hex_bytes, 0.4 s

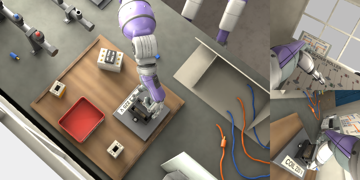R 86 1045 271, -40 78 -48, 77 0 -64, 54, tips 15 -1 124, 15 93 125, 6 44 74, -10 40 66. L 597 853 357, -95 30 -7, 5 37 93, 96, tips 15 12 123, 21 -106 124, 4 -106 125, -13 -107 122. Base. Camera 1125, 5 95 30, 100 -5 0

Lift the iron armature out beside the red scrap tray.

80780180980080080095B8008567F98007A37FB800800800800800800800800800800800800000800800800800800800800800800800800800800800800
